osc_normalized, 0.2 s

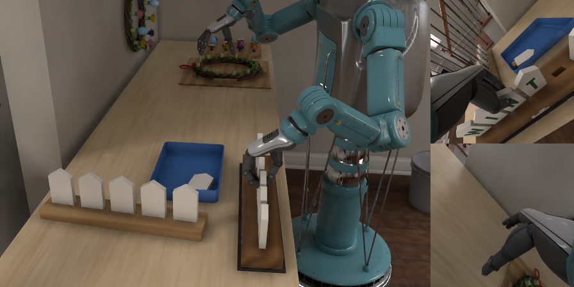R 479 -197 203, 0 0 -100, 100 0 0, 96, tips 15 -12 123, 21 106 124, 4 106 125. L 427 549 104, 0 0 -100, -99 13 0, 7, tips 15 -34 123, 21 -56 125, 5 -56 125. Base. Camera 610 1462 658, -7 -89 -45, -100 7 2

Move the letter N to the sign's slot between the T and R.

[0.000, 0.000, 0.000, 0.000, 0.000, 0.000, -1.00, 0.000, 0.000, 0.000, 0.000, 0.000, 0.000, 0.000, 0.000, 0.000, 0.001, -0.001, 0.080, 0.000, 0.000, 0.000, 1.00, 0.000, 0.000, 0.000, -0.005, 0.008, -0.004, 0.000, 0.000, 0.000, 0.000, 0.000, 0.000]
